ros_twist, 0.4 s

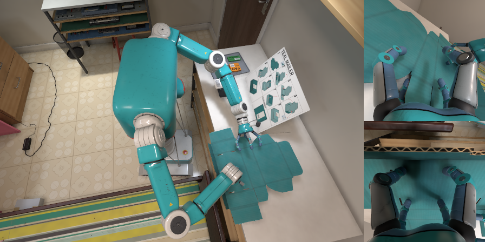R 416 -371 20, 25 6 -97, 52 83 19, 93, tips 0 -53 123, 53 0 123, 0 53 123, -53 0 123. L 520 -207 60, 23 -91 -34, -19 -39 90, 93, tips 0 53 123, 53 0 123, 0 -54 123, -53 0 123. Base. Camera 166 -542 1014, -1 46 -89, 100 0 -1

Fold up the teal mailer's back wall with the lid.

right_twist: {linear: {x: 0.006, y: 0.002, z: -0.009}, angular: {x: -0.07, y: 0.37, z: 0.00}}
right_gripper: {position: 0.092}
right_thumb: {thumb_x: 0.000, thumb_y: 0.003, thumb_z: 0.003}
right_index: {index_x: 0.000, index_y: 0.000, index_z: 0.000}
right_middle: {middle_x: 0.000, middle_y: 0.000, middle_z: 0.000}
right_ring: {ring_x: 0.000, ring_y: 0.000, ring_z: 0.000}
left_twist: {linear: {x: 0.006, y: -0.029, z: 0.001}, angular: {x: 0.00, y: 0.00, z: 0.00}}
left_gripper: {position: 0.093}
left_thumb: {thumb_x: 0.000, thumb_y: 0.000, thumb_z: 0.000}
left_index: {index_x: 0.000, index_y: 0.000, index_z: 0.000}
left_middle: {middle_x: 0.000, middle_y: 0.000, middle_z: 0.000}
left_ring: {ring_x: 0.000, ring_y: 0.000, ring_z: 0.000}
cmd_vel: {linear: {x: 0.000, y: 0.000}, angular: {z: 0.000}}
